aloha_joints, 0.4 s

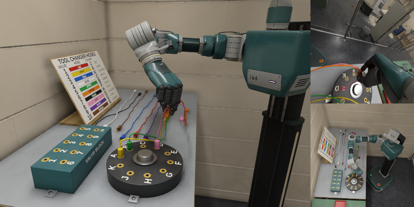R joints 93 35 -86 93 -61 72 131, 496 5 187, -1 -3 -100, -24 97 -3, 2, tips 16 34 125, 16 58 126, 7 45 63, -10 43 56, -21 42 51. Torso joints 697. Base. Camera 808 504 404, -45 -83 -32, -88 47 1
[1.628, 0.610, -1.506, 1.622, -1.058, 1.253, 2.295, 0.02, 0.016, 0.034, 0.125, 0.016, 0.058, 0.126, 0.007, 0.045, 0.063, -0.010, 0.043, 0.056, -0.021, 0.042, 0.051, 0.697, 0.000, 0.000, 0.000]

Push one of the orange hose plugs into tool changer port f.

[1.602, 0.501, -1.533, 1.429, -0.956, 1.305, 2.446, 0.00, 0.018, 0.064, 0.111, 0.021, 0.028, 0.111, 0.007, 0.045, 0.063, -0.010, 0.043, 0.055, -0.021, 0.042, 0.051, 0.697, 0.000, 0.000, 0.000]
